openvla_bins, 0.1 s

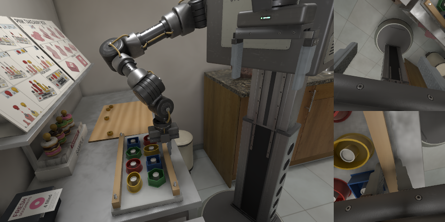R -5 167 720, 8 90 44, 98 -15 12, 21. L 193 -68 356, 8 90 44, -61 -30 73, 110. Base. Camera 506, -8 -90 -44

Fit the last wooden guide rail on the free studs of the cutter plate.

129 128 128 128 128 128 73 128 128 128 128 128 128 255 128 128 128
